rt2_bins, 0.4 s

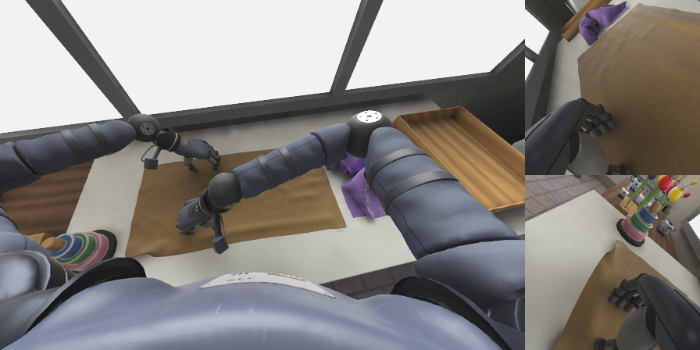R 246 187 15, 1 0 -100, -18 98 0, 53, tips 15 13 125, 21 80 125, 4 80 125, -13 82 122, -28 84 109. L 458 230 15, 1 0 -100, -22 97 0, 53, tips 15 -12 124, 21 -80 125, 4 -80 125, -13 -82 122, -28 -84 109. Base. Head 3 58. Camera 117 3 535, 53 3 -85, 6 -100 0

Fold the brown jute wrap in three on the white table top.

0 128 127 128 128 128 128 138 128 132 128 128 123 128 128 124 129 128 124 128 128 124 127 129 126 128 128 128 128 139 128 123 128 128 133 128 128 132 128 128 132 128 128 133 128 128 128 128 128 128
